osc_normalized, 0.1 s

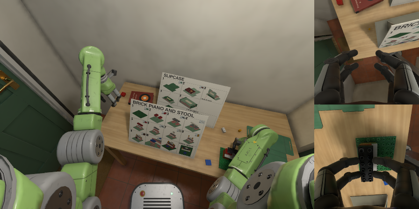R 321 -451 70, 0 -3 -100, -94 35 -1, 26, tips 18 -22 130, 18 20 130, -18 21 130, -18 -21 130. L 520 237 306, 0 0 -100, -49 -87 0, 41, tips 19 28 146, 18 -29 147, -18 -28 146, -18 28 146. Base. Head 0 55. Camera 103 0 863, 57 0 -82, 0 -100 0

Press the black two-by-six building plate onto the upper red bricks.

[-0.001, -0.001, -0.013, 0.000, 0.000, 0.000, 0.65, 0.000, 0.000, 0.000, 0.000, 0.000, 0.000, 0.000, 0.000, 0.000, 0.000, 0.000, 0.000, 0.000, 0.000, 0.000, 0.000, 0.000, 0.000, 0.35, 0.000, 0.000, 0.000, 0.000, 0.000, 0.000, 0.000, 0.000, 0.000, 0.000, 0.000, 0.000, 0.000, 0.000, 0.000, 0.000, 0.000]
